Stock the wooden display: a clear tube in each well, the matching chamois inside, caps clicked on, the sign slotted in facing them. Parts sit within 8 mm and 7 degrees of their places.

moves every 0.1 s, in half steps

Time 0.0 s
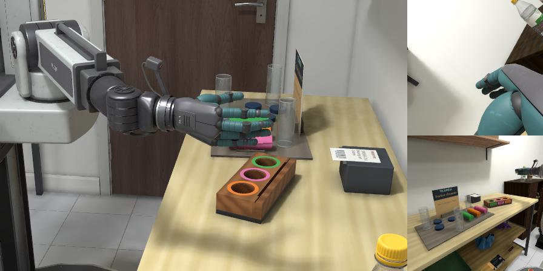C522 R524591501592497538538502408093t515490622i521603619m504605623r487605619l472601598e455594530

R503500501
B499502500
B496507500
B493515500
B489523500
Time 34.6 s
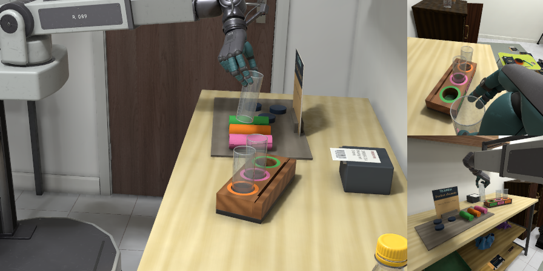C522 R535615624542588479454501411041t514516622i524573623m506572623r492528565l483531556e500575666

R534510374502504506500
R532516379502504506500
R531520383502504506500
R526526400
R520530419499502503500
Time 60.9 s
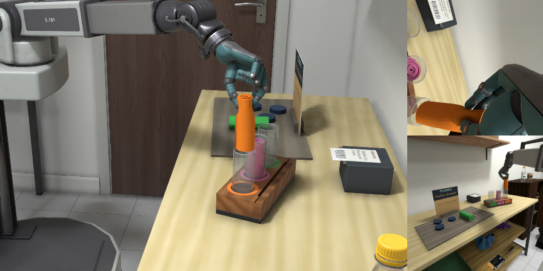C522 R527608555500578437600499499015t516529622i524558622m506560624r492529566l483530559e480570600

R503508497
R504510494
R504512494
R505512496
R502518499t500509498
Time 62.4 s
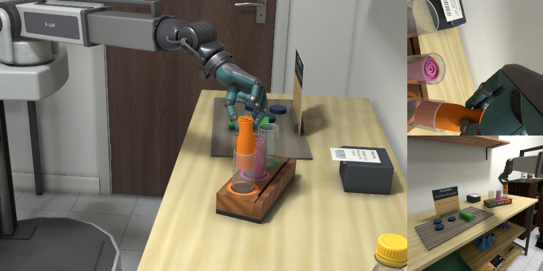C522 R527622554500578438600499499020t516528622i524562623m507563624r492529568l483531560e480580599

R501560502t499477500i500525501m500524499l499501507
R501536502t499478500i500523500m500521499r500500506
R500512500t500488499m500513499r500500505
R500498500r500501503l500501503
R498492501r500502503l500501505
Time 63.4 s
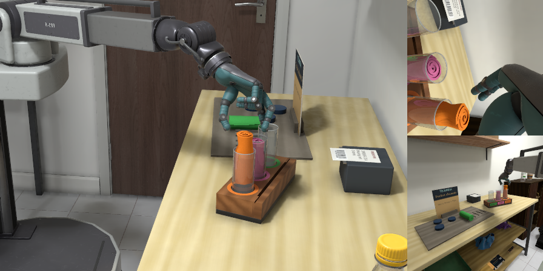C522 R527620554500579438600499499067t515506622i524589623m507588623r492532578l482532570e480580599

hold
hold
hold
hold
R490490497
R475482496
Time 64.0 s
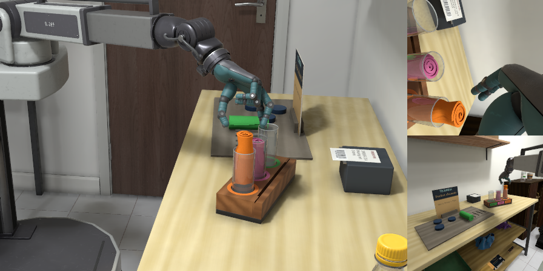C522 R525618554500579438600499499067t515506622i524589623m507588623r492532578l482532570e479578599

R455486493
R445500490
R459518491
R482532496501500502500
R496538499
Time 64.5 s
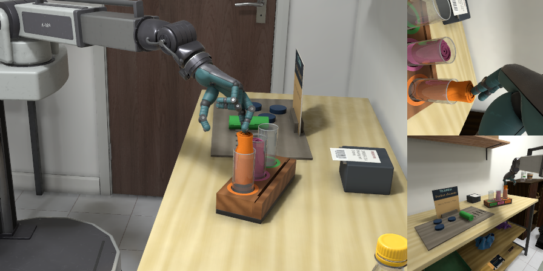C522 R516621552500579438600500499067t515506622i524589623m507588623r492532578l482532570e470580597

R500536500
R503534501
R503536501
R503532501
R501524502
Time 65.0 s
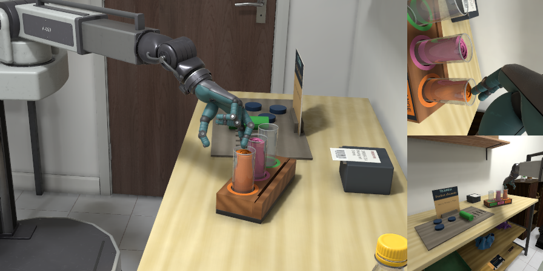C522 R516630552500579438600500499067t515506622i524589623m507588623r492532578l482532570e470588597

R501514502
hold
R502500499
hold
hold
R501478502
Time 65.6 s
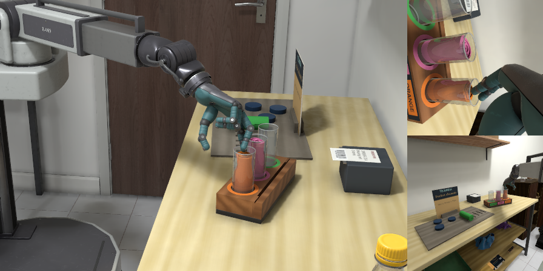C522 R516631552500579438600500499067t515506622i524589623m507588623r492532578l482532570e470589597

R500454506
R502436531503504497500
R505430562506510494500
R507440593514522485500
R508454614522534478500
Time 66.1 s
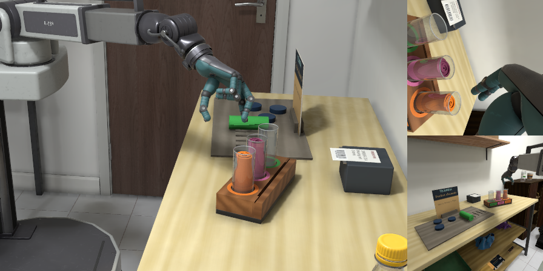C522 R516616564499582443599494491067t515506622i524589623m507588623r492532578l482532570e469577608

R507468623528540471500
R508480624530542470500
R508490626532544470500
R508498626531546468500
R508506624531546468500
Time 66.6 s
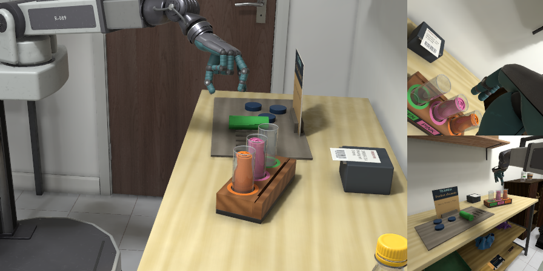C522 R518612598506594465583476450067t515506622i524589623m507588623r492532578l482532570e468573639

R508512624532544470500
R508520624532544470500
R507526623531546468500
R508534620531546468500
R510540619534544469500
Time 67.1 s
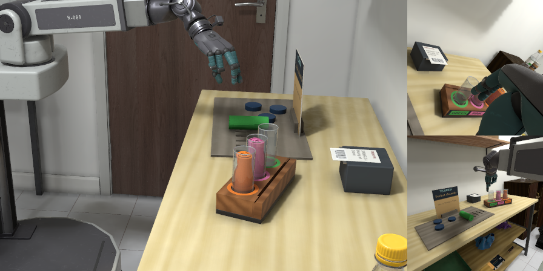C522 R519617632524596486547476415067t515506622i524589623m507588623r492532578l482532570e468579667

R510550617534544469500
R510558613532544470500
R510568607530542470500
R512574595527538474500
R513574574521528482500
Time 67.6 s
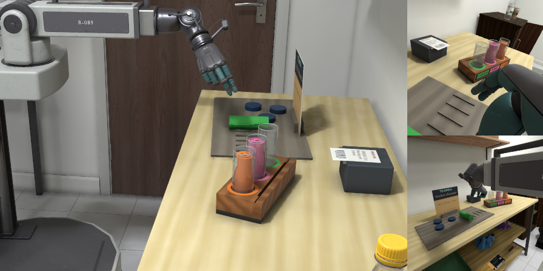C522 R522633661547588497506493400067t515506622i524589623m507588623r492532578l482532570e469592692

R512568553514516491500
R510554528507506495500
R508538510504502499500
R505520502
hold
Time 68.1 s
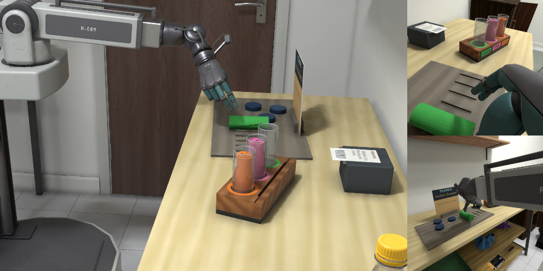C522 R525646669551586499498500400067t515506622i524589623m507588623r492532578l482532570e472602698

hold
hold
R506518498t500502500i500499500m500496500
R510538499t500504500i500497500m500495500
R515548499i500496500m500495500
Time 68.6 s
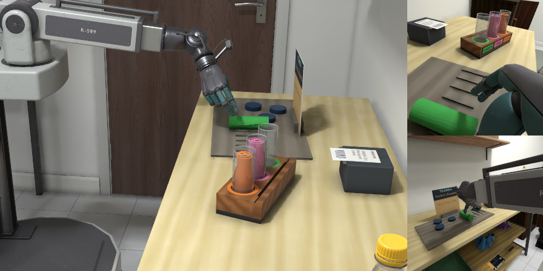C522 R526651669551586499498500400062t515509622i524587623m507584623r492532578l482532570e473605698

R515546499t500503500i500495500m500495500
R512542498t500503500i500495500m500495500
R510534499t500503500i500495500m500495500
R506520500t500503500i500495500m500495500
Rt500503500i500495500m500495500
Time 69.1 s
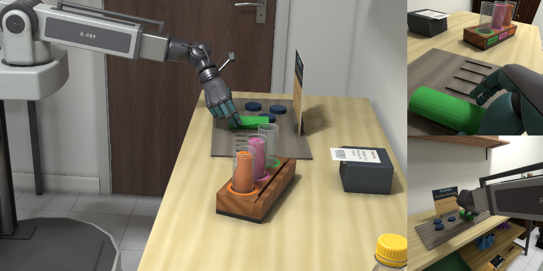C522 R528659669551586499498500400050t515513622i524579623m507577623r492532578l482532570e476613698

Rt500503500i500495500m500495500
R501500497t500504500i500495500m500495500
Ri500495500m500495500
Rt500504500i500495500m500495500
Rt500504500i500495500m500495500
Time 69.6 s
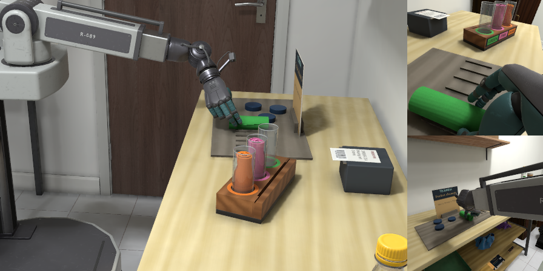C522 R528659669551586499498500400037t515518622i524571623m507570623r492532578l482532570e476613697

Rt500504500i500495500m500495500
Rt500505500i500495500m500494500
Rt499505500i500494500m500494500
Rt499506500i500494500m500493500
Rt500506500i500494499m500492499
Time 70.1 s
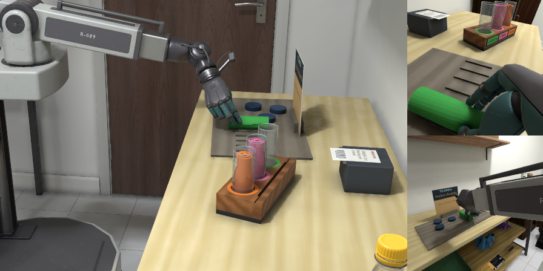C522 R528659669551586499498500400028t515521622i524564623m507565624r492532578l482532570e476613697

Rt500507500i500494499m500492499
Rt500505499m499491498
Rt500503499m499497498
Ri500495499
Ri500495499
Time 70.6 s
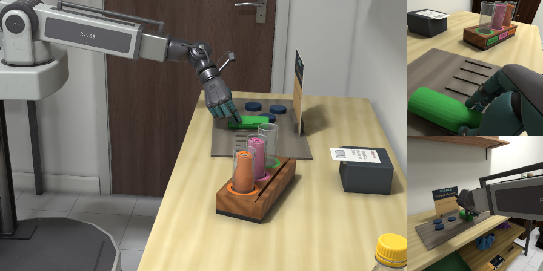C522 R528659669551586499498500400025t515521623i524559622m506562623r492532578l482532570e476613697

Ri500495499m500498499
Ri499494498
Ri499494498
Rm500499500
Ri499502501
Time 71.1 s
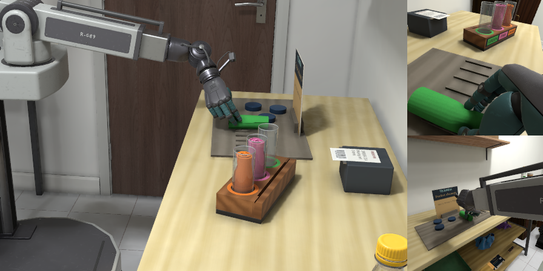C522 R528659669551586499498500400024t515520623i524556621m506562623r492532578l482532570e476613697

R502496499i499503501
R502476499
R501448497499498503500i500497499
R504414492489488510500i500495499
R506390487477478519500
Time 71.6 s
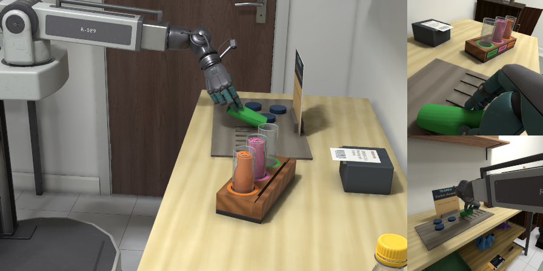C522 R529645668546589497504494400023t515521622i524557622m506563624r492532578l482532570e476604697

R509382478468468528500i500501500
R512384468460460537500i500499500
R516392454457456541500i500496499
R518398443456454539500
R520408431456454539500i500495498
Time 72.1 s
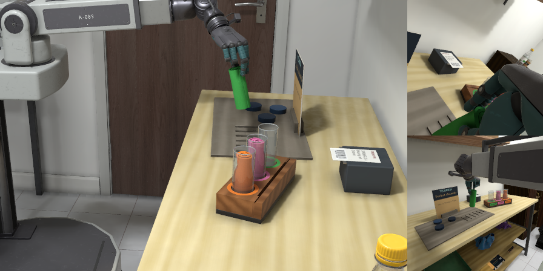C522 R531616657520595476547469417021t515522622i524554621m506562624r492532578l482532570e480582692

R521418421454454539500i500495498
R522430412454454539500t500507499i499498500m500496499
R522442405456456539500t501512497i498497499m500494497r500499496l501499497
R524456398456456539500m500494498l502499496
R524466394454454539500r500499496
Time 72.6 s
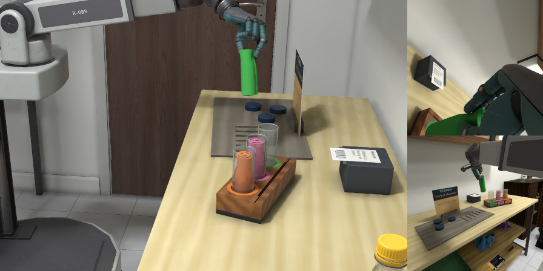C522 R536600631503583444586469459015t515526622i523551620m507560623r492531575l483531567e484570675

R523480390454454539500t500509498r500499496l501499496
R522492388456456539500m499495498r500499496l501499496
R523506386456456539500i500497499r500499496
R522518388458456536500r500499496l501500497
R520530400468466528500r500499496
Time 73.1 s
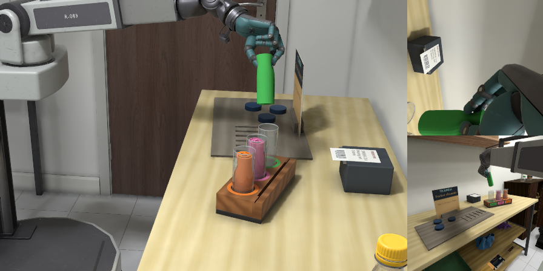C522 R542599601507557418600495505012t516527621i523550619m506560623r492529570l483530562e488571650

R515540416479478518500t500508498i499498499m500494498r500499496l501500498
R511542447489488510500i499498499r500500496l500501498
R506538475
R502522493498498501500
Rr500500497
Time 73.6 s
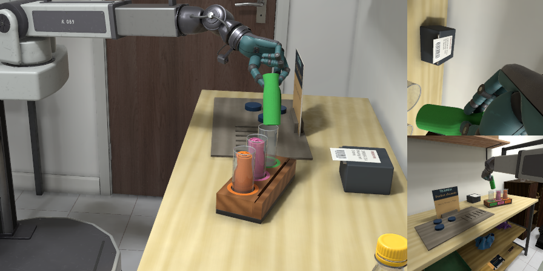C522 R544607591510551414599502513012t516527622i523549619m506559623r492529567l483531559e490579639

hold
hold
hold
hold
R502494499507500502500
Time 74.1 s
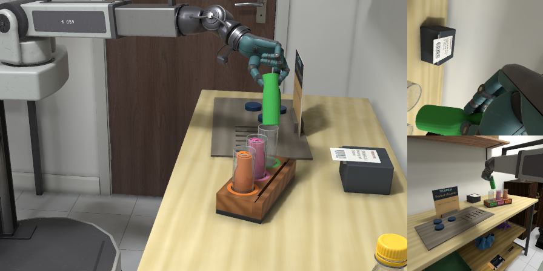C522 R544607591510551415599502513011t516528622i523549619m506559623r492529565l483531558e489579639

R501488497515500501500
R501486497524500502500
R501486496532500501500
R502488495537500502500
R502488495537500504500
